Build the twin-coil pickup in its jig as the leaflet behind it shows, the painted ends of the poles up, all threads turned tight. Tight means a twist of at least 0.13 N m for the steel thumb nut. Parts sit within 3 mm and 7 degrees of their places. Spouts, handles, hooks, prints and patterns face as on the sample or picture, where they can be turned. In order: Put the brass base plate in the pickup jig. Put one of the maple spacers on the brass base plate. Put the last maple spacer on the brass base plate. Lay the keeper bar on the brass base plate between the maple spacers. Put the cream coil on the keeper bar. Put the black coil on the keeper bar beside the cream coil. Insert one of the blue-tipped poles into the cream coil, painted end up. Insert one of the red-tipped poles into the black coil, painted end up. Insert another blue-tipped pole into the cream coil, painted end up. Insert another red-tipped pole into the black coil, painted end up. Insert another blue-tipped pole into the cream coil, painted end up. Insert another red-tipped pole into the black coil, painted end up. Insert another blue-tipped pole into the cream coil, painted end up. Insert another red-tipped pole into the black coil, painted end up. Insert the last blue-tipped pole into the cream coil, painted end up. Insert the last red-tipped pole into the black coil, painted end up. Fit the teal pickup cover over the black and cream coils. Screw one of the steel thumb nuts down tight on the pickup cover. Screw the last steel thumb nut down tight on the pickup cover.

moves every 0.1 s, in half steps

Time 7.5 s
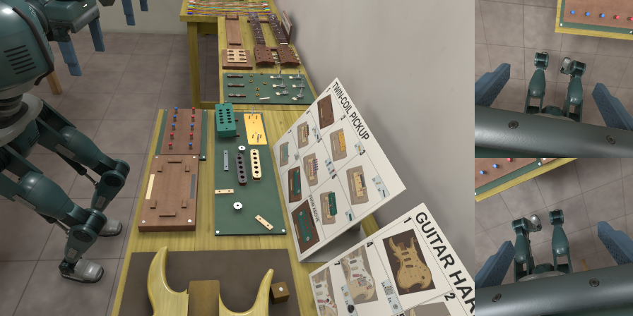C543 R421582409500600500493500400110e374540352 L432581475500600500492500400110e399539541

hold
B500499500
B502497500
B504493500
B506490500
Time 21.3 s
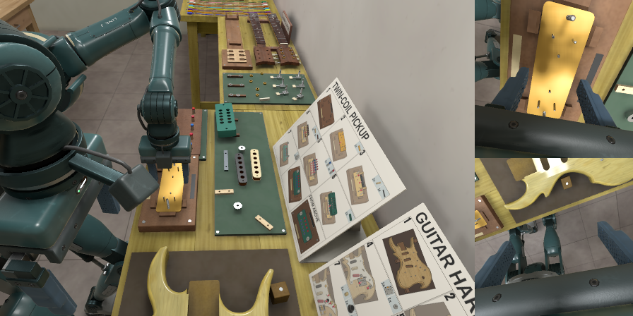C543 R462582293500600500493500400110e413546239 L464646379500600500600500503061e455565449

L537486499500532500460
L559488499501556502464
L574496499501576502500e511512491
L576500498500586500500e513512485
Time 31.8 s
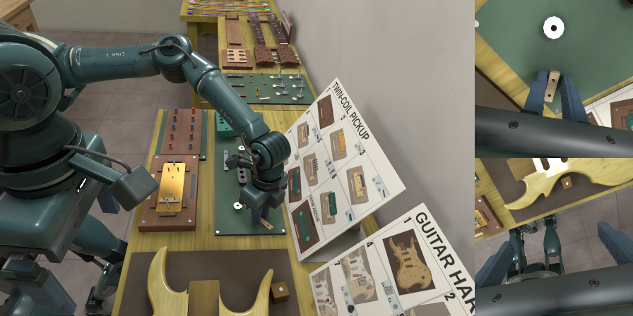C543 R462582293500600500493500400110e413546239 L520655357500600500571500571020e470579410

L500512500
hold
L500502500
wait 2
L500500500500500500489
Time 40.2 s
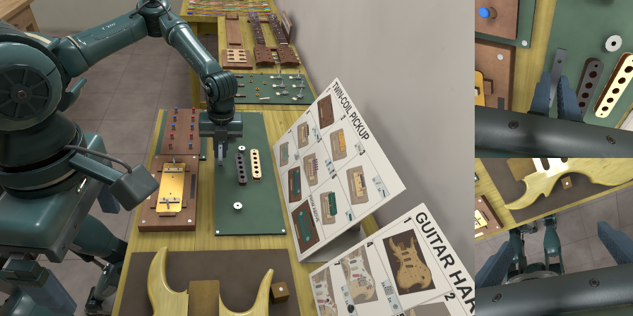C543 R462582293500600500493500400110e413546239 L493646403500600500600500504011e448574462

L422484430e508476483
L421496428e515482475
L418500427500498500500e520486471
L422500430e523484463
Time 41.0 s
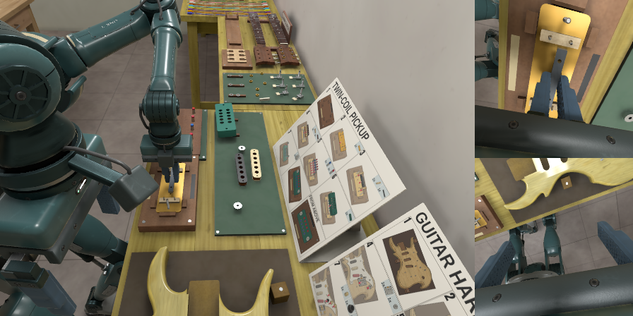C543 R462582293500600501493501400110e413546239 L464646379500600500600500505011e456568450

hold
hold
L500500500
hold
L500504500
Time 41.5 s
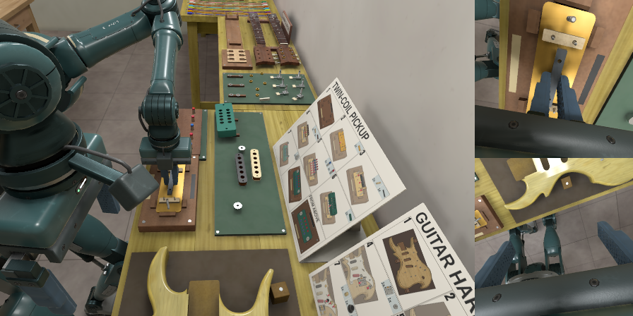C543 R462582293500600500493500400110e413546239 L464647379500600500600500505011e456568450

L499508498
L499512498
L500514500
L501510502
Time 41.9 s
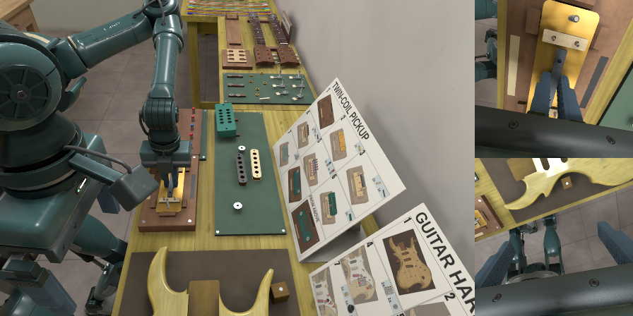C543 R462582293500600500493500400110e413546239 L464650379500600500600500505011e457569449

hold
hold
L500502500500500500524
hold
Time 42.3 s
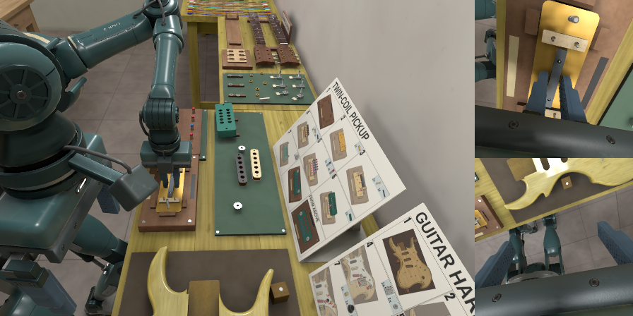C543 R462582293500600500493500400110e413546239 L464650379500600500600500505022e457570449

hold
hold
hold
hold
L505492502
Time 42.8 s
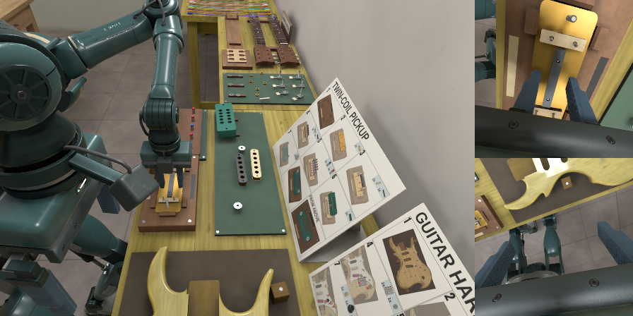C543 R462582293500600500493500400110e413546239 L464650379500600500600500505035e457570449

L511478506
L536474516
L566484529
L590496543
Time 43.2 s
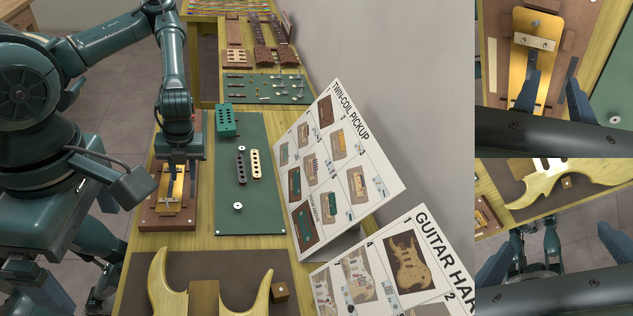C543 R462582293500600500493500400110e413546239 L474646383500600500600500505035e455569452

L596502546e494512516
L599500547500502500500e499508507
L599500547e504508498
L599500547
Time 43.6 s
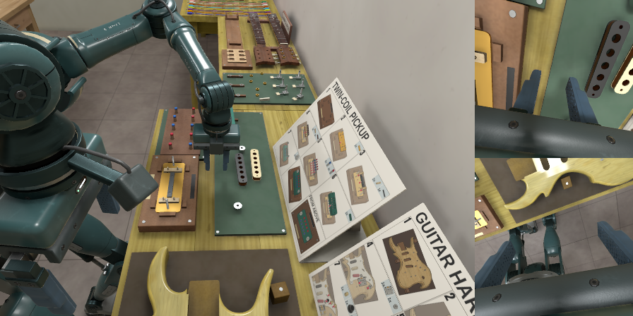C543 R462582293500600500493500400110e413545239 L492646391499600500600501504035e454572454

L598500545
L598498545499502498500
L595502544
L580508536
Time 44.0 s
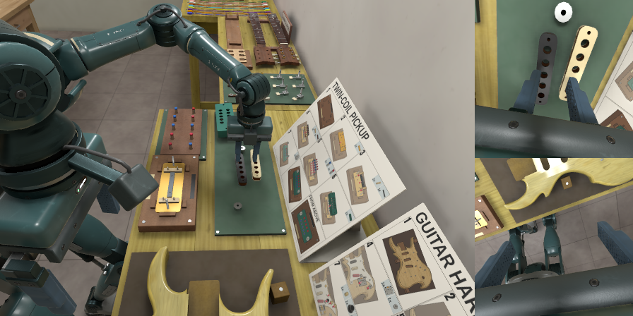C543 R462582293500600500493500400110e413546239 L513646401499600499600501503035e458575450

L553520524
L525522511
hold
L502502499
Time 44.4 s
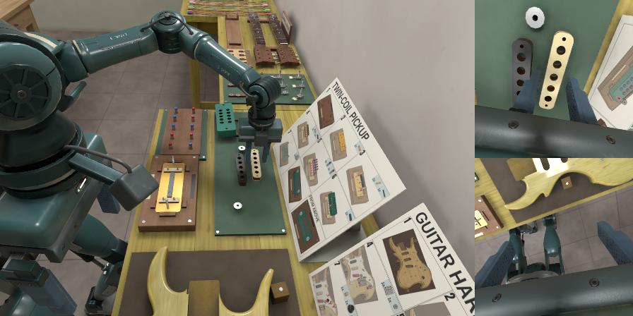C543 R462582293500600500493500400110e413546239 L520650404500600499600500503035e460579447

hold
hold
L500514500
L500526500502502499500
L500526500
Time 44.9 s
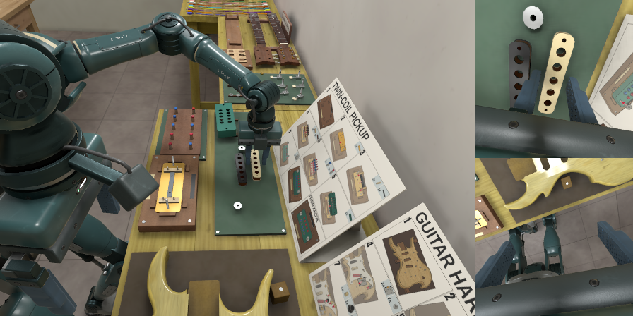C543 R462582293500600500493500400110e413546239 L520652404500600499600500503035e460580447

L500518500
hold
L500504500
hold
hold
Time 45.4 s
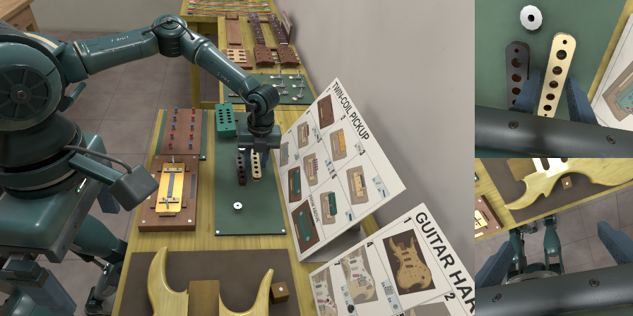C543 R462582293500600500493500400110e413546239 L520655404500600500600500502035e461581447

L500500500500500500485
hold
hold
hold
L500496500
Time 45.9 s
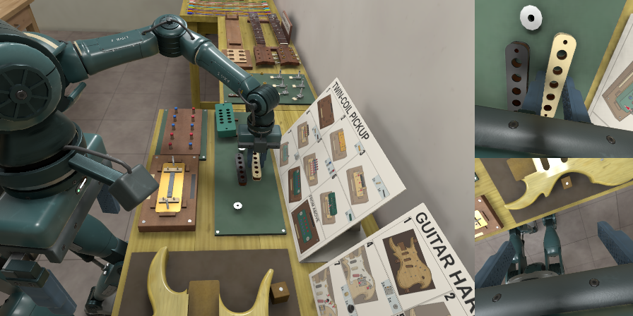C543 R462582293500600500493500400110e413546239 L520655404500600500600500502023e461581447

L497480499
L492458497
L474438487498498501500e486462513
L452432476
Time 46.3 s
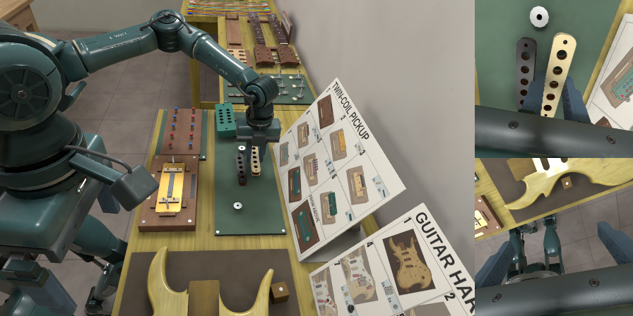C543 R462582293500600500493500400110e413546239 L518647403500600499600500503023e459577448

L428444467
L412464461
L404482458
L403494456501498502500
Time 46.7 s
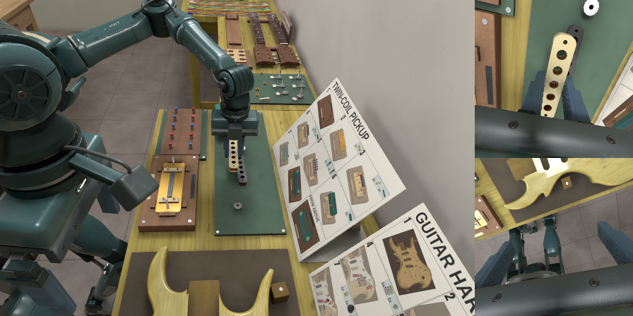C543 R462582293500600500493500400110e413545239 L503639397501600499600499503023e454570454

L400500455e486480508
L400500455
L400500455498498501500
L403502456
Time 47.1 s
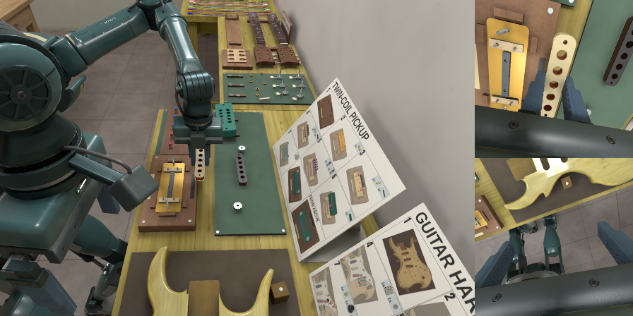C543 R462582293500600501493501400110e413546239 L480639387500600500600500504023e452567455

L408504456
L413510458
L438522471e513494476
L469532485
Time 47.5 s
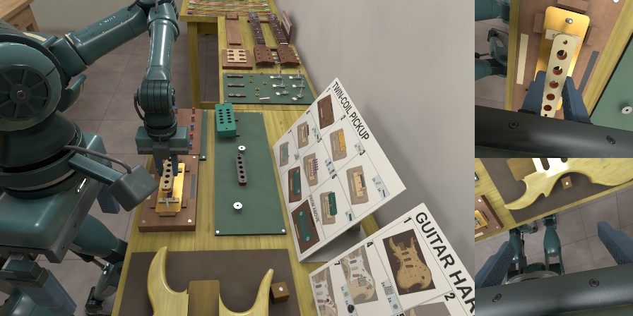C543 R462582293500600500493500400110e413546239 L462641379500600500600500505023e454565451

L491524495
hold
L500500500
hold
hold
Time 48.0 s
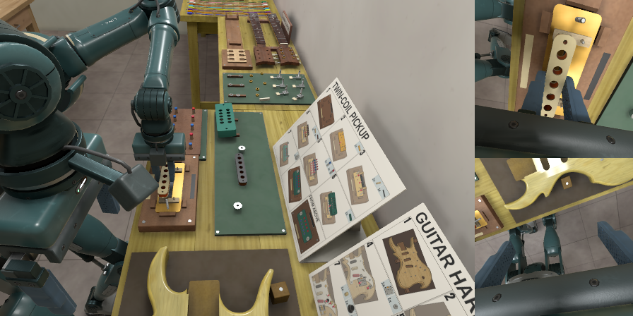C543 R462582293500600500493500400110e413546239 L461644378500600499600500505023e455566450

L500504500
L498508501
L498510501
L498510501
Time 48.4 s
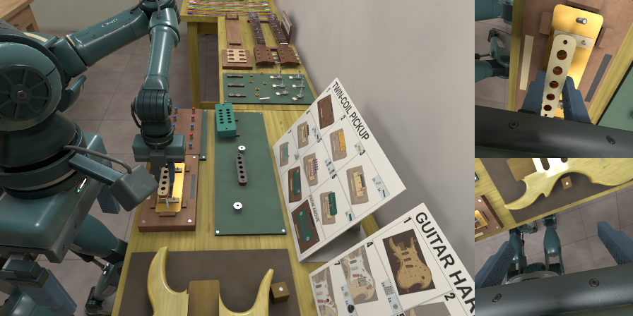C543 R462582293500600500493500400110e413546239 L461645378500600499600500505023e455567450

L500512500
L500514500
L500510500
hold
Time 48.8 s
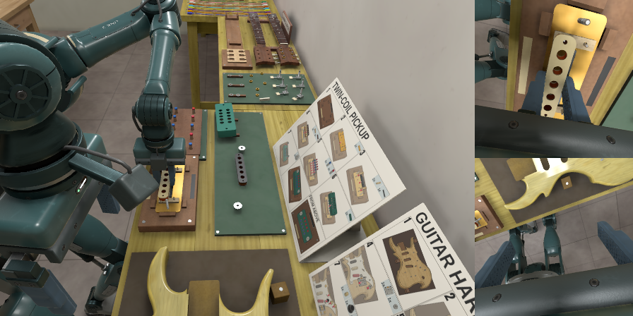C543 R462582293500600500493500400110e413546239 L461648378500600499600500505023e456568450

hold
L500502500500500500511
hold
hold
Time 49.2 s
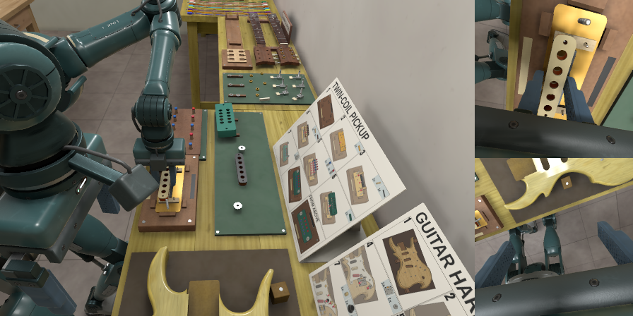C543 R462582293500600500493500400110e413546239 L461648378500600500600500505033e456568449

hold
L500488500
L500472500
L519466509
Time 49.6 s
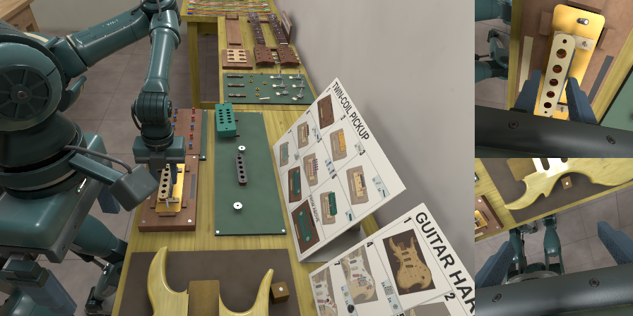C543 R462582293500600500493500400110e413546239 L461645378500600500600500505034e455567450

L555476523500498500500
L582488535e488504521
L593496541500496500500e492508517
L594500543e496510511
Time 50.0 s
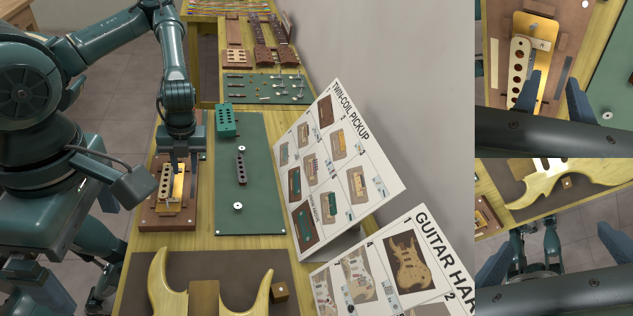C543 R462582293500600500493500400110e413545239 L475642384500600499600500506034e453567454

L594502543500498500500
L593500541500498500500
L596498542502496499500
L592506542
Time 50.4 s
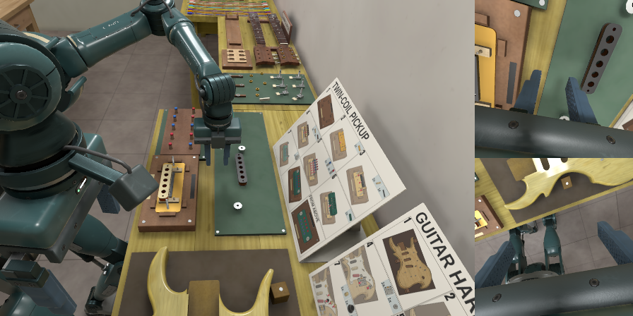C543 R462582293500600500493500400110e413546239 L493642392499600499600501508034e454570454

L585520538
L565532527499498498500
L535538515
L513530505
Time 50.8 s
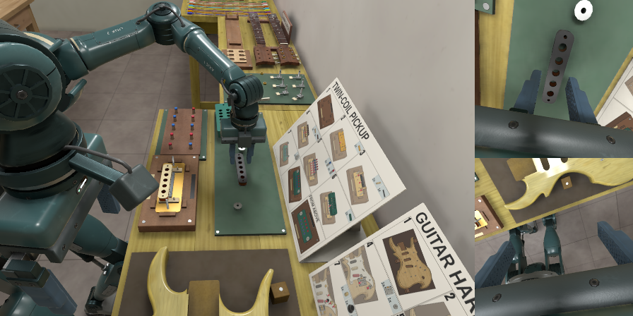C543 R462582293500600500493500400110e413546239 L509648399499600499600501510034e457575451

L503516501
hold
hold
hold
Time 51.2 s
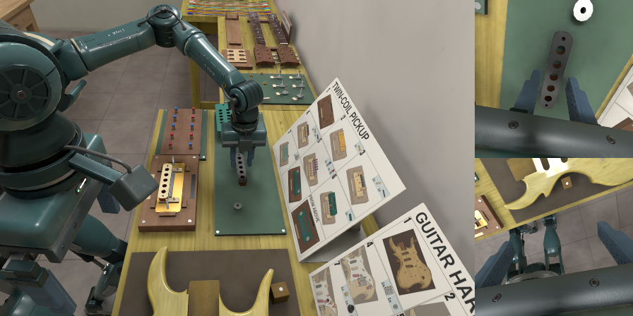C543 R462582293500600500493500400110e413546239 L509650399500600499600500510034e457576451

L500508500
L500516500
L500516500
L500510500
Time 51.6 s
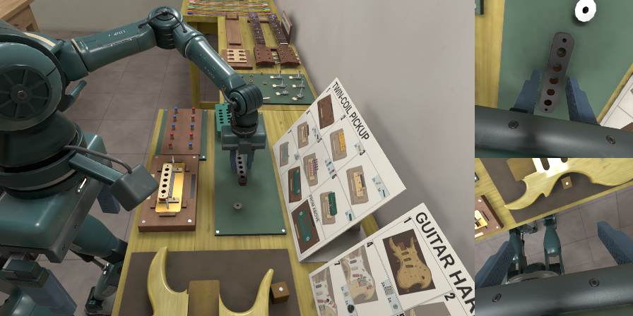C543 R462582293500600500493500400110e413546239 L509652399500600499600500510034e458577451

L500504500e502492495
L500502500e502492495
Le501496497
hold
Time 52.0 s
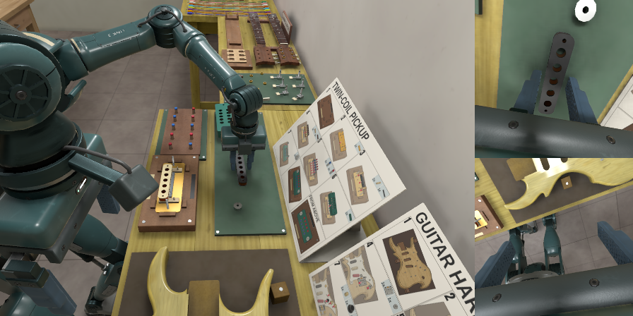C543 R462582293500600500493500400110e413546239 L509653399500600499600500510034e458576450

L500500500500500500486
hold
hold
hold
L499498498
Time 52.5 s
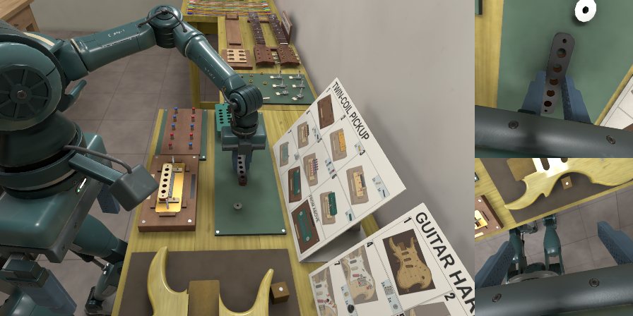C543 R462582293500600500493500400110e413546239 L509653399500600499600500510023e458576450

L497480497500500500496
L491460495
L467444485
L440442470501502502500
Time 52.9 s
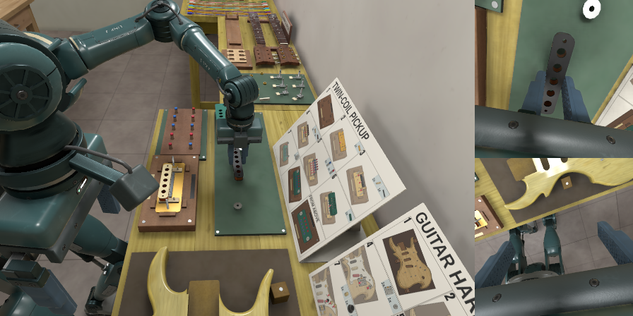C543 R462582293500600500493500400110e413546239 L504644397500600499600500510023e456573452

L420458460
L409480454500504500500
L401496453
L401500453500504500500
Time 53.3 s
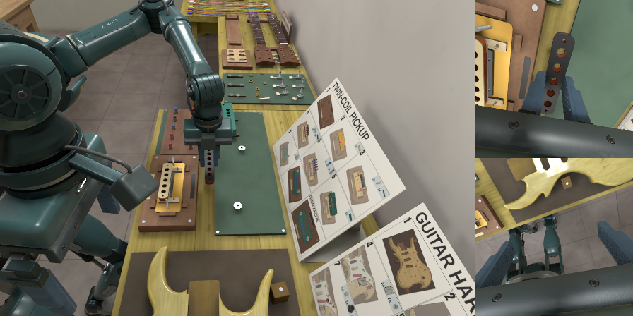C543 R462582293500600500493500400110e413546239 L485640387501600500600499507023e453569454

L403500452e501480488
L410500453e505480482
L431508465499502503500e507488481
L457512478
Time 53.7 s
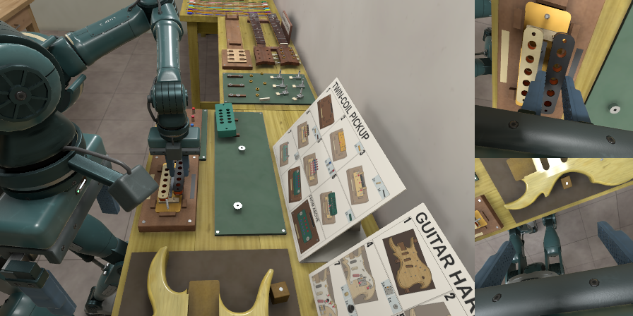C543 R462582293500600500493500400110e413546239 L470641380500600500600500506023e454565451

L478510490
hold
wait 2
L502502499
L502508499
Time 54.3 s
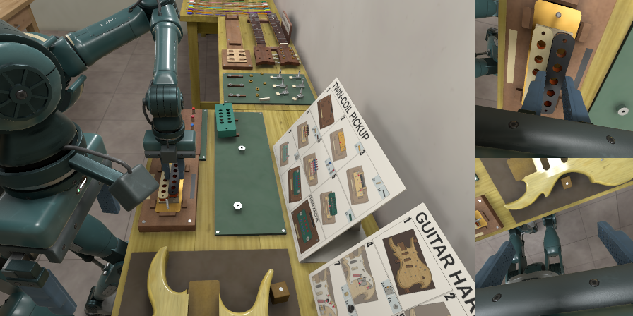C543 R462582293500600500493500400110e413546239 L467642379499600500600501505023e455565450

L500514500
L500516500
hold
hold
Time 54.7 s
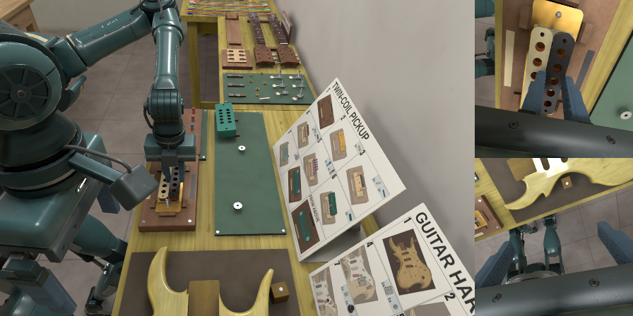C543 R462582293500600500493500400110e413546239 L467645379499600500600501505023e455567450

hold
L500500500499500498510
L500500500499500498507
hold
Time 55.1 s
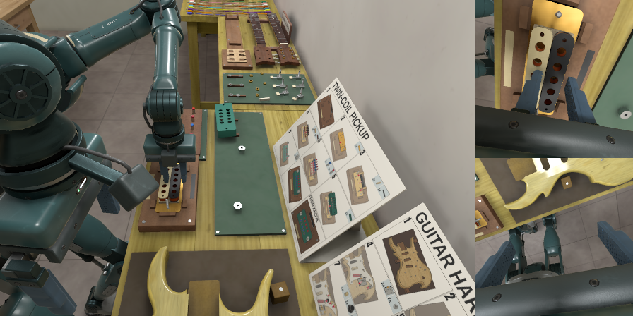C543 R462582293500600500493500400110e413546239 L467645379500600499600500505033e455567450

hold
L500498500
L500490500
L500480500
L500476500
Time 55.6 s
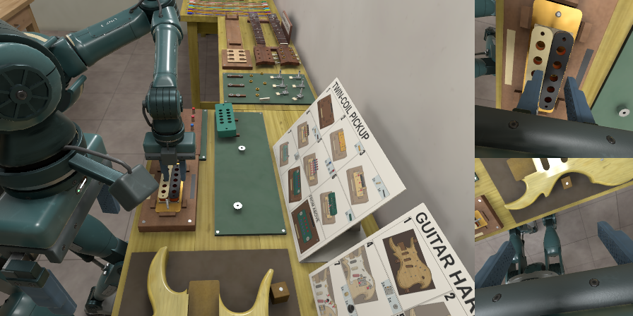C543 R462582293500600500493500400110e413546239 L467643379500600499600500505030e455566450

L500478500
L500486500
hold
L500500500
